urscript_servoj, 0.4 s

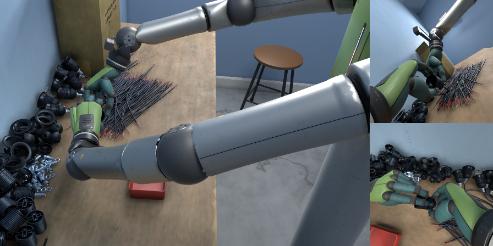R joints 65 18 -79 49 93 -46 26, 678 -35 96, -33 52 -79, 94 16 -29, 11, tips 8 34 122, 14 75 126, 6 45 63, -10 43 56, -22 42 51. L joints 63 15 -108 37 38 54 42, 677 -6 111, 32 -75 -58, -23 53 -81, 30, tips 17 -23 124, 25 -69 126, 6 -67 124, -10 -43 56, -22 -42 51. Camera 270 709 714, 17 -77 -61, -96 -26 6
servoj([1.1431, 0.3162, -1.3862, 0.8588, 1.6309, -0.8036, 0.4561]) # right
rq_move(226) # right
set_thumb([0.008, 0.034, 0.122]) # right
set_index([0.014, 0.075, 0.126]) # right
set_middle([0.006, 0.045, 0.063]) # right
set_ring([-0.010, 0.043, 0.056]) # right
set_little([-0.022, 0.042, 0.051]) # right
servoj([1.1043, 0.2640, -1.8887, 0.6491, 0.6610, 0.9388, 0.7391]) # left
rq_move(177) # left
set_thumb([0.017, -0.023, 0.124]) # left
set_index([0.025, -0.069, 0.126]) # left
set_middle([0.006, -0.067, 0.124]) # left
set_ring([-0.010, -0.043, 0.056]) # left
set_little([-0.022, -0.042, 0.051]) # left

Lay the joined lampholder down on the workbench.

servoj([1.1330, 0.3055, -1.3624, 0.8327, 1.6596, -0.8091, 0.4002]) # right
rq_move(255) # right
set_thumb([0.018, 0.062, 0.109]) # right
set_index([0.022, 0.030, 0.108]) # right
set_little([-0.021, 0.041, 0.051]) # right
servoj([1.1083, 0.2802, -1.8872, 0.6783, 0.6552, 0.9329, 0.7364]) # left
rq_move(216) # left
set_thumb([0.019, -0.061, 0.109]) # left
set_index([0.021, -0.047, 0.119]) # left
set_middle([0.005, -0.050, 0.117]) # left
